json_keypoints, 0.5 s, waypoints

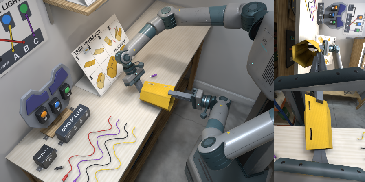R 576 -247 18, -36 43 -83, 76 65 0, 0. L 467 -158 114, 76 -63 -16, 27 9 96, 1. Base. Camera 832 626 1090, -15 -65 -75, -97 23 0
{"right": {"points": [619.8, -298.7, 117.2, 568.7, -253.7, 17.9, 584.0, -240.7, 17.9]}, "left": {"points": [375.6, -83.2, 132.8, 470.0, -157.5, 123.9, 464.3, -159.4, 103.9]}, "base": [0.0, 0.0, 0.000]}

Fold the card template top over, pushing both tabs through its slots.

{"right": {"points": [618.9, -298.3, 114.1, 567.6, -253.7, 14.7, 582.9, -240.8, 14.6]}, "left": {"points": [374.4, -84.1, 127.2, 467.9, -159.6, 118.7, 464.5, -158.7, 98.8]}, "base": [0.1, 0.1, 0.000]}
